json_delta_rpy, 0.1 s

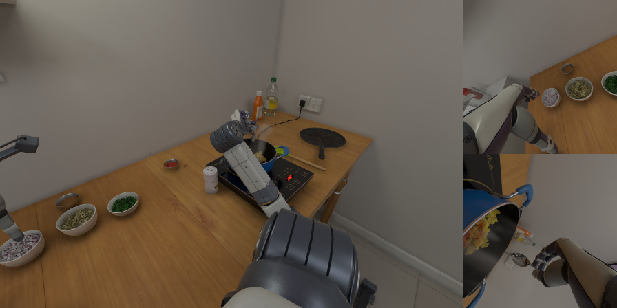R 311 -695 1046, -47 -85 -22, 87 -49 3, 2, tips 15 39 125, 24 55 125, 6 55 126, -11 43 57, -22 41 52. L 619 -84 1012, 0 0 -100, -100 0 0, 96, tips 15 12 123, 21 -106 124, 4 -106 125, -13 -107 122, -28 -104 102. Base. Head -63 33. Camera 91 -79 1343, 38 -75 -55, -89 -46 0

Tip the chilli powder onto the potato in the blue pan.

{"right": {"grip": 0.00}}
